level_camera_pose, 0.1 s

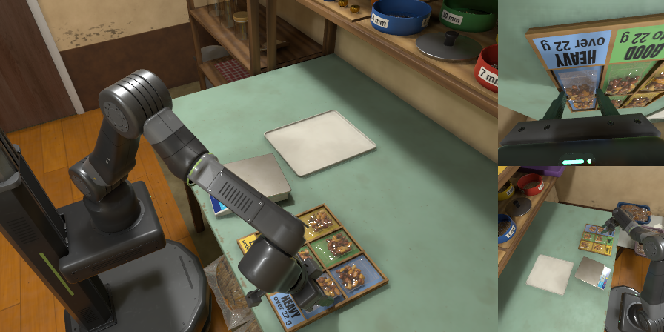R 115 744 401, 51 82 24, -42 0 91, 57. Base. Camera 781, -3 68 73, 100 5 0
R529686350551582524458500591057 B500500500

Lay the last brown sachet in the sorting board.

R528687350551582524458500591054
